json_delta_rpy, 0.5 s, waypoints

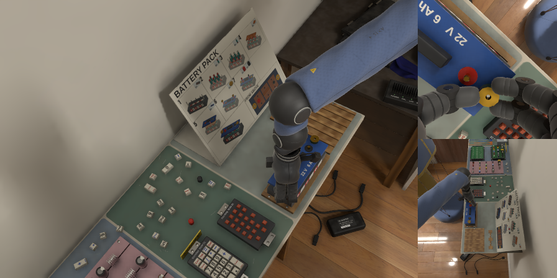R 575 -212 86, 0 0 -100, -79 61 0, 11, tips 0 -20 158, 15 14 159, -15 13 161. Base. Camera 263 183 1092, 47 -28 -83, -62 -78 -9

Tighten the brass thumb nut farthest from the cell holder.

{"arm": {"position": {"x": 0.4, "y": 0.5, "z": -0.3}, "rotation": {"roll": -0.2, "pitch": 0.1, "yaw": -0.8}, "grip": 0.12, "thumb": {"thumb_x": 0.0, "thumb_y": -4.8, "thumb_z": 0.0}, "index": {"index_x": 0.0, "index_y": 4.5, "index_z": 0.6}, "middle": {"middle_x": 0.0, "middle_y": 3.1, "middle_z": 0.4}}, "base": {"forward": 0.0, "left": 0.1, "turn_left": 0.0}}
